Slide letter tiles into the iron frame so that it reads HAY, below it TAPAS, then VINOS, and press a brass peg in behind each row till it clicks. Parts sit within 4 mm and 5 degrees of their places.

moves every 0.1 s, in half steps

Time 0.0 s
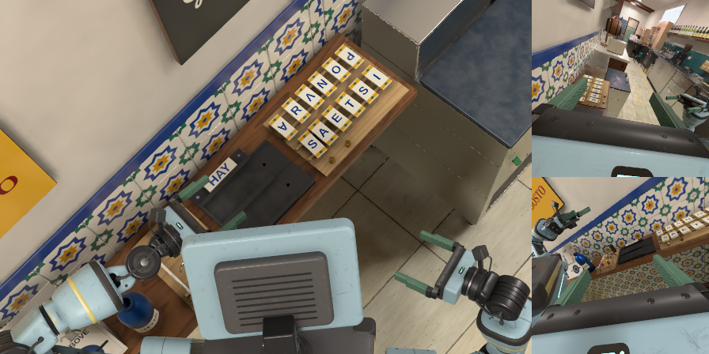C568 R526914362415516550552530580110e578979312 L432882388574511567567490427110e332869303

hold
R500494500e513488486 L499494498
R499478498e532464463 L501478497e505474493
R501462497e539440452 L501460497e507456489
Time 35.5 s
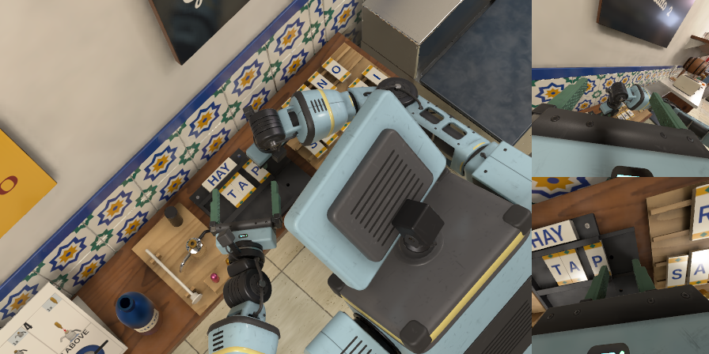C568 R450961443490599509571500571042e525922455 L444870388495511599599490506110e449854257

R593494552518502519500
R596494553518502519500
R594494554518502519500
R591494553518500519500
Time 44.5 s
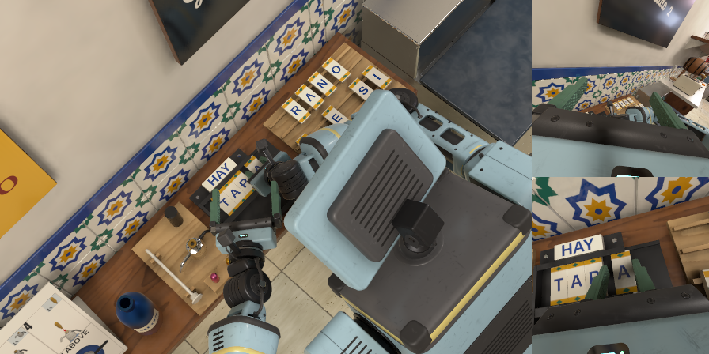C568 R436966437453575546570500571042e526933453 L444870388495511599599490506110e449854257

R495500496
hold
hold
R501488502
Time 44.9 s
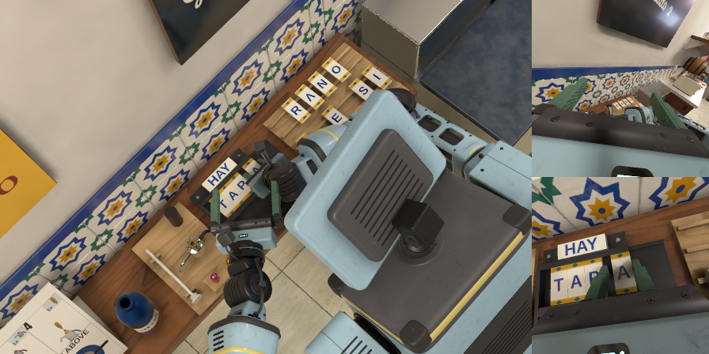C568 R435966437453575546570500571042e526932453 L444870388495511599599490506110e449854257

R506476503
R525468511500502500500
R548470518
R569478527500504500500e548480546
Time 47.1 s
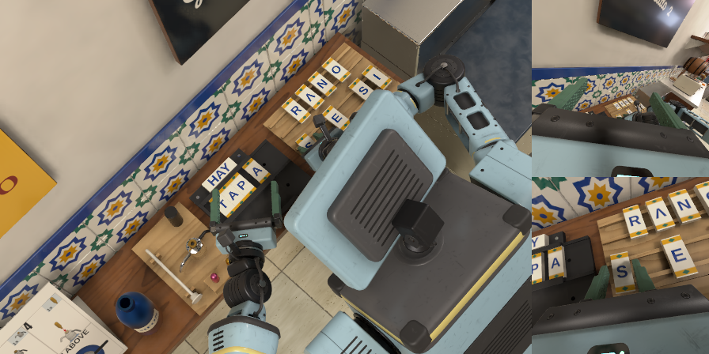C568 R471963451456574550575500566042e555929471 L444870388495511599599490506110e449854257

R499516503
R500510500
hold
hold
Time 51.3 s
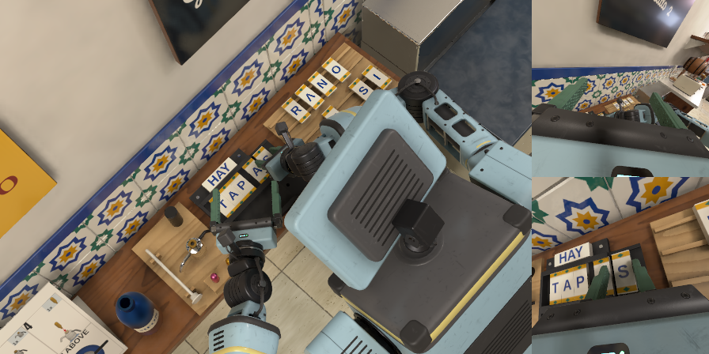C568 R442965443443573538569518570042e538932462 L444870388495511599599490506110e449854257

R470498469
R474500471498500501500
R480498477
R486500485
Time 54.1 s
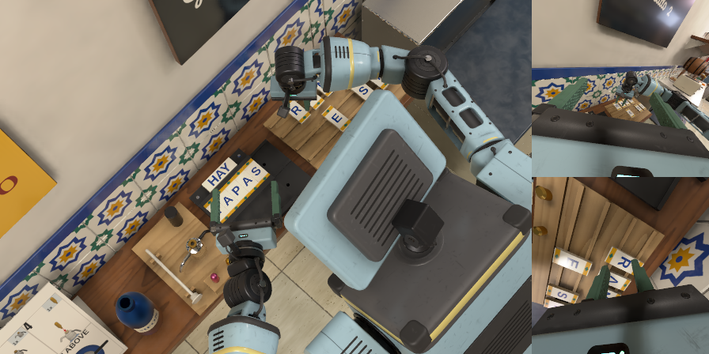C568 R466958475500600500400500498039e542912469 L444870388495511599599490506110e449854257

R523506540500416500500
R525506539500418500500
R523506535500424500500
R516504528500442500500
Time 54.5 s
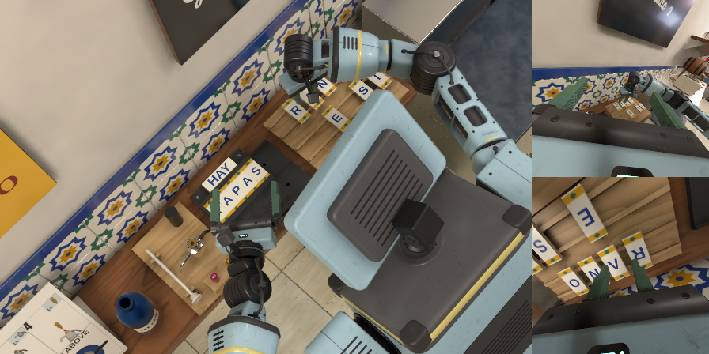C568 R471959483500600500419500442039e547912471 L444870388495511599599490506110e449854257

R509504516500464500500
R504502507500484500500
R502500503500494500500
hold
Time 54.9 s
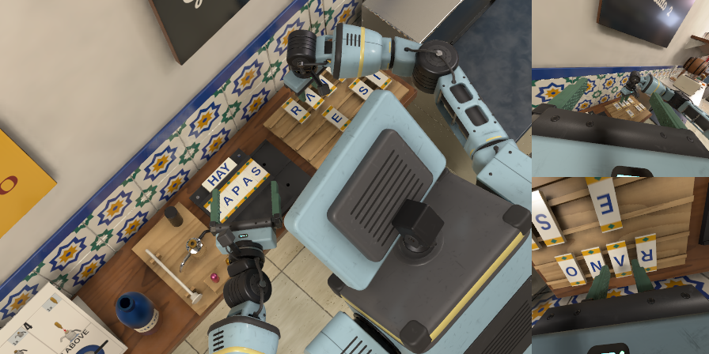C568 R473960486500600500430500428039e548912471 L444870388495511599599490506110e449854257

hold
hold
R499510498
R499518498
R502522499502498499500
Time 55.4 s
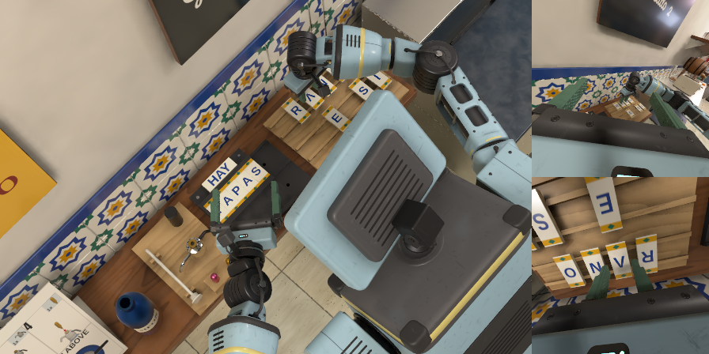C568 R473961485500600500430500428039e548913471 L444870388495511599599490506110e449854257

R500518500
R500518500
R500516500
R500514500
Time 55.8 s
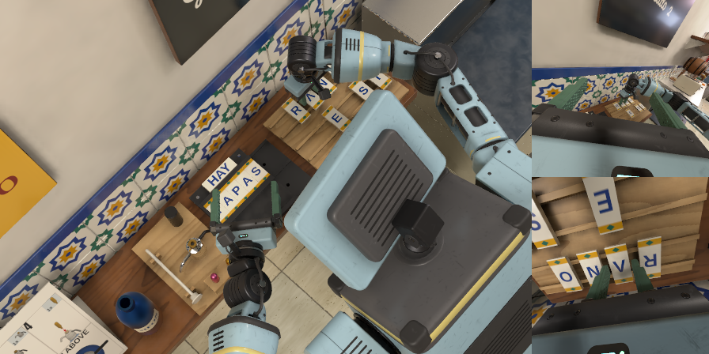C568 R473965485500600500431501428039e548914471 L444870388495511599599490506110e449854257

R500512500
hold
hold
R500500500500500500485
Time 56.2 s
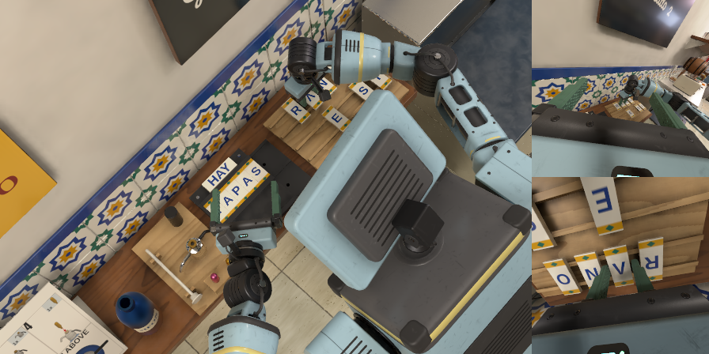C568 R473967485500600500431501428039e548915471 L444870388495511599599490506110e449854257

hold
hold
hold
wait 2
R500486500
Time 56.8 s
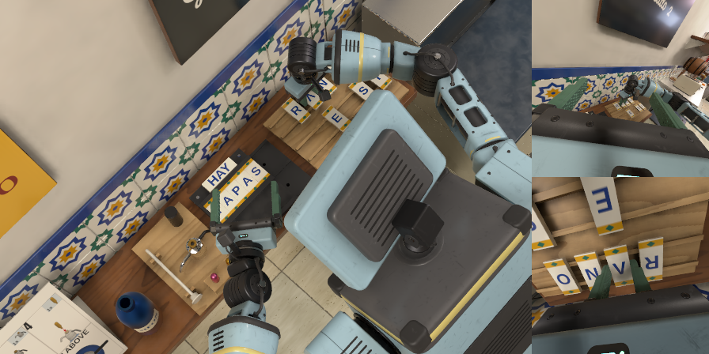C568 R473967485501600500431501428034e548915471 L444870388495511599599490506110e449854257

R501472497500506500500
R498466485501530502500
R496474470501556502500
R496482458501572502500
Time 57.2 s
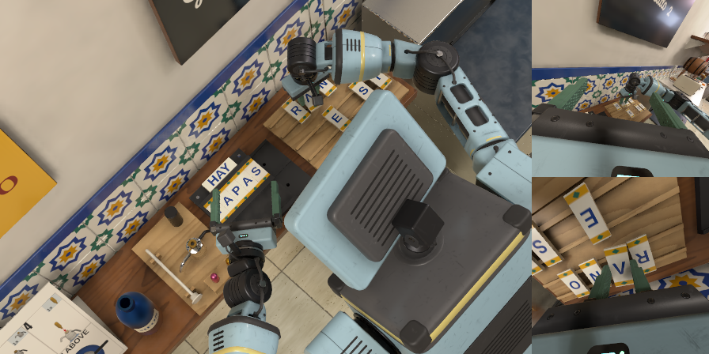C568 R472961481500600501413500451034e548913471 L444870388495511599599490506110e449854257

R494492455499580503500
R494498455499584503500
R496500454501584502500
R496498454501584502500
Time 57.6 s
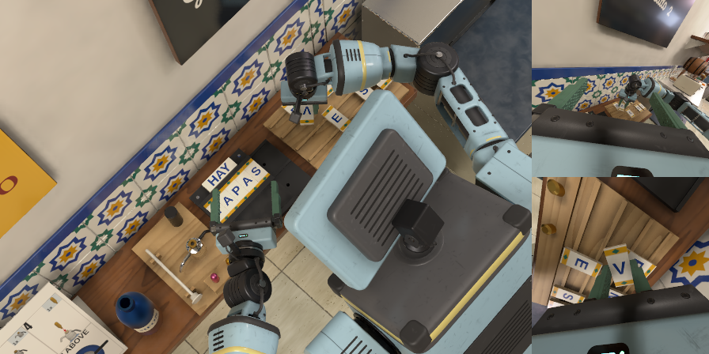C568 R471960471499600502401498510034e548914471 L444870388495511599599490506110e449854257

R494498455499582503500
R494500455499582503500
R497500455499584503500
R496500454500584504500
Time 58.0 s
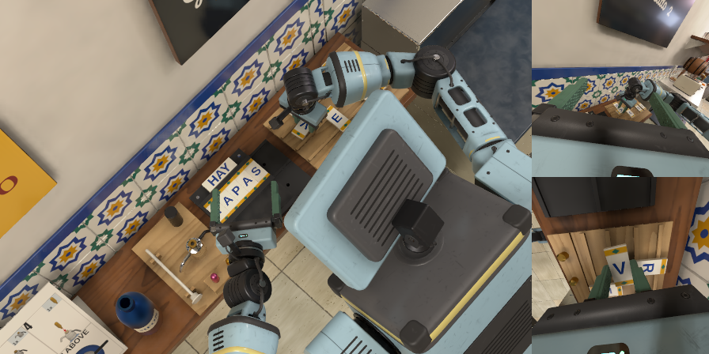C568 R470960461497600503425496566034e547916470 L444870388495511599599490506110e449854257

R494500455500584504500
R494502455498584504500
R494502455498584504500
R496502454498584504500
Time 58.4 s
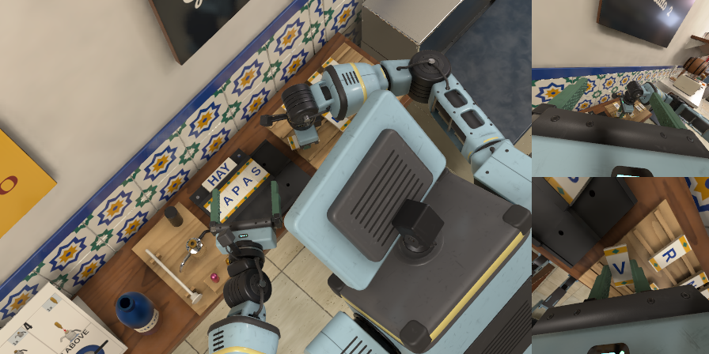C568 R468960451496600503479496598034e544918469 L444870388495511599599490506110e449854257

R496502454498582504500
R495502456499584505500
R494502455499584505500
R495504456498580504500e482500490
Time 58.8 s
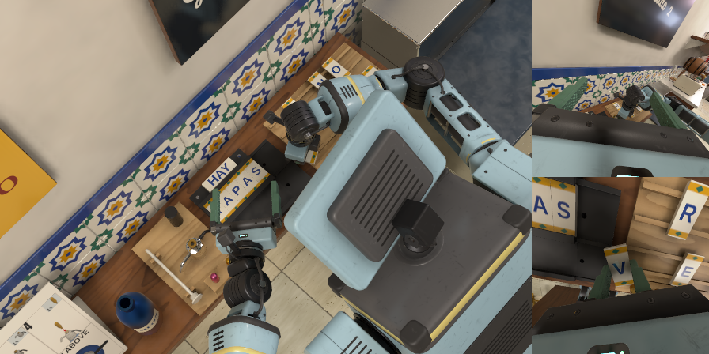C568 R467961442495600504539498592034e541921467 L444870388495511599599490506110e449854257

R497504460498574504500e484486493
R498502469498556504500e488488495
R499502482498534501500
R499502491498518501500
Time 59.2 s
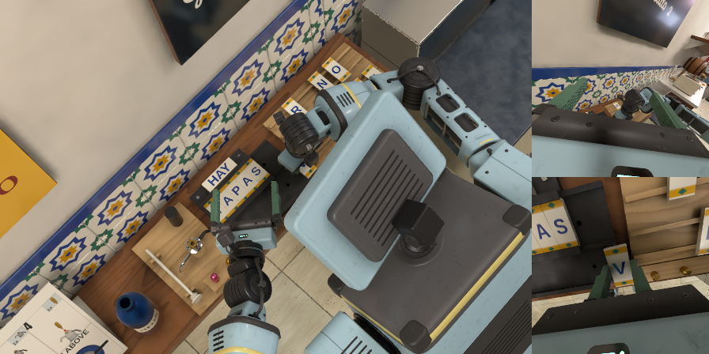C568 R466961436495600505569500572034e538920465 L444870388495511599599490506110e449854257

hold
hold
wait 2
R493504492
R485510486
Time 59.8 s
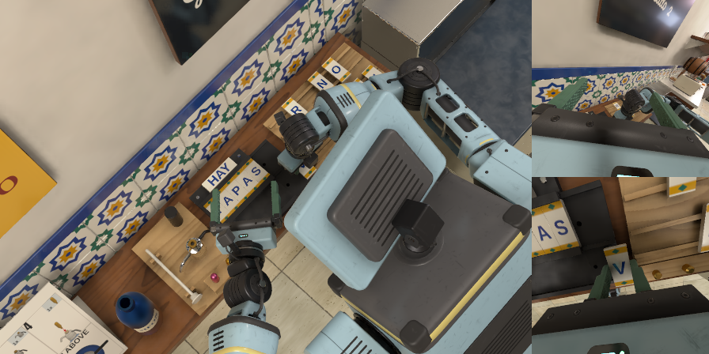C568 R466962435494600505570501571034e537920465 L444870388495511599599490506110e449854257

R480518477
R479522475
R485522483
R495516496
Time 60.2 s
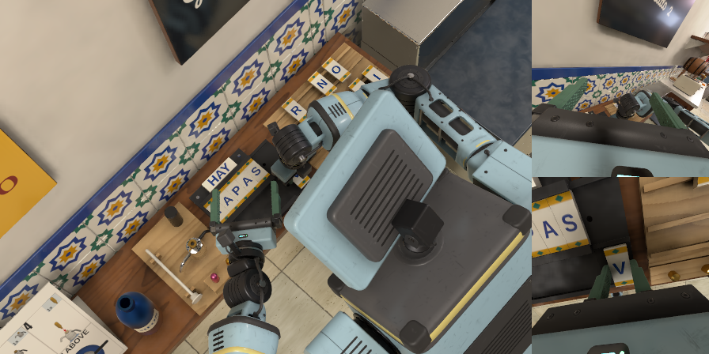C568 R462966431494600505570500571034e533922462 L444870388495511599599490506110e449854257

R502510499
R503506498499500498500
R501504497493500492500
R499504498489500490500
